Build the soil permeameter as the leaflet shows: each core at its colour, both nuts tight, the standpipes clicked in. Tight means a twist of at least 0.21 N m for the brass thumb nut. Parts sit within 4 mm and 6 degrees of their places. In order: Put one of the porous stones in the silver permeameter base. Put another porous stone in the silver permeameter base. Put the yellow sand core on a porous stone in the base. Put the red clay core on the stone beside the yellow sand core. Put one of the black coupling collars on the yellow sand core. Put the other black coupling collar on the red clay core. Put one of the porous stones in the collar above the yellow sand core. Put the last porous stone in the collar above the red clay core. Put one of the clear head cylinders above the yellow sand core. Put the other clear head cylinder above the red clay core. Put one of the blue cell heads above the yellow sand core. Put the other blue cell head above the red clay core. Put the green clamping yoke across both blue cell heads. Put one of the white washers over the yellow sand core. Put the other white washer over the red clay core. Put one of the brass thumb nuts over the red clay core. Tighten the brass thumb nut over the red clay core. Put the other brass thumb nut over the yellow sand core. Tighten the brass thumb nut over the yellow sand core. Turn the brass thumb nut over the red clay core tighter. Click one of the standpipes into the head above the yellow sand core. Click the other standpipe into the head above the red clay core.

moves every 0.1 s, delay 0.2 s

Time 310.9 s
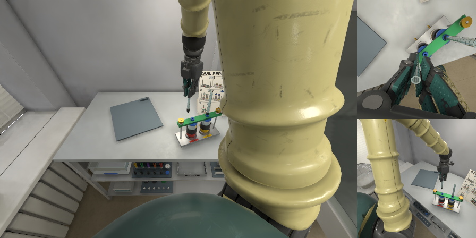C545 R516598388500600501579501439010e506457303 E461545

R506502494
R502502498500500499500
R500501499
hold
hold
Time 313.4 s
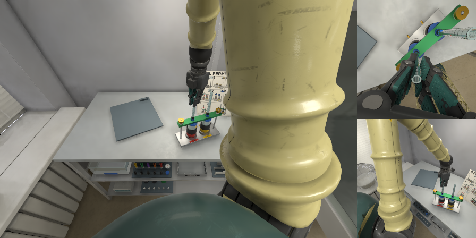C545 R521606384500600500578500438009e509457307 E461545

hold
R500500500
R500498500
hold
hold
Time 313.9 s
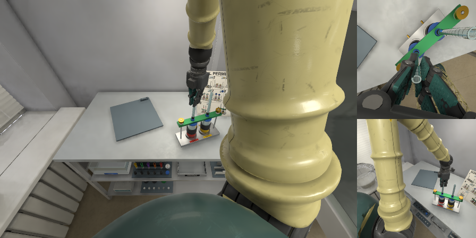C545 R521606383500600500578500437008e509457306 E461545

R500499500501500500524
hold
hold
R500500501500500500500
hold
hold
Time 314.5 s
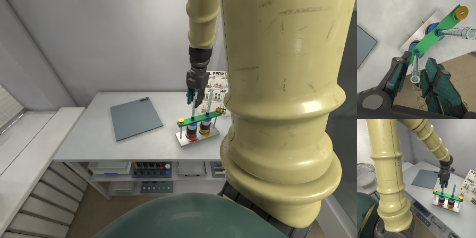C545 R521606384500600500578500437032e509457306 E461545

hold
hold
R500493499
R500485500
R499472499
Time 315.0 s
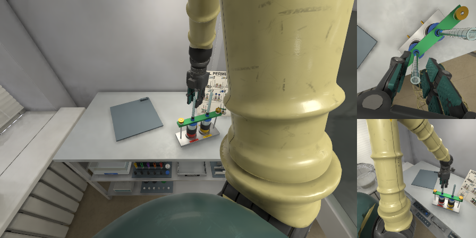C545 R521606384500600500578500437032e509457307 E461545

R496462498
R486459494e488495462
R475462490e483497460
R464470486e480500462
R458481483e478502467
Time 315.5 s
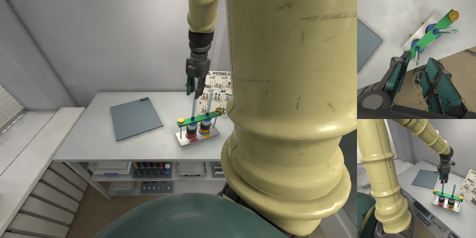C545 R518591383500600500578500437032e506454293 E461545

R456490482e478505472
R456497483e489502479
R463504486e502499490
R472508489
R483509493
